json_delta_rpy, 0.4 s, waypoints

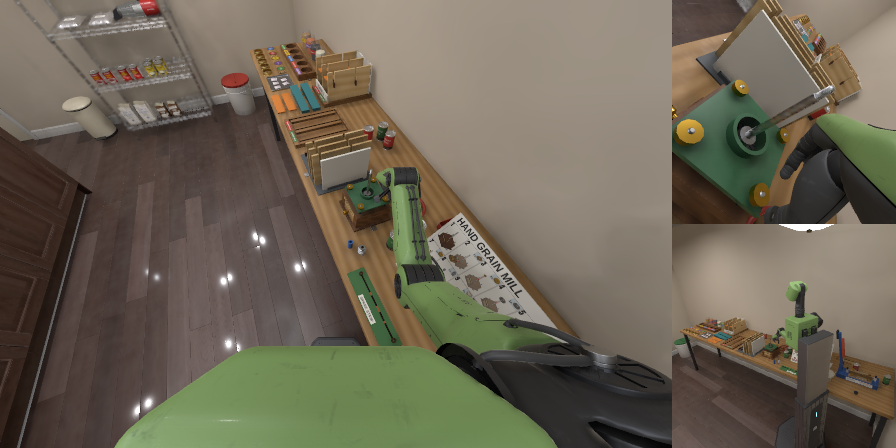R 659 -190 160, 10 -29 -95, 94 34 0, 19, tips 15 23 125, 15 71 125, 6 44 74, -10 41 66. Base. Head 0 58. Camera 119 0 803, 53 0 -85, 0 -100 0

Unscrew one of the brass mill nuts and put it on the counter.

{"arm": {"position": {"x": 0.0, "y": -1.0, "z": -12.0}, "rotation": {"roll": 14.2, "pitch": 5.0, "yaw": -19.9}, "thumb": {"thumb_x": 0.2, "thumb_y": -0.4, "thumb_z": 0.0}, "index": {"index_x": -0.1, "index_y": -0.2, "index_z": 0.0}, "middle": {"middle_x": -0.1, "middle_y": -0.8, "middle_z": -0.2}, "ring": {"ring_x": 0.1, "ring_y": -0.1, "ring_z": -0.8}}}
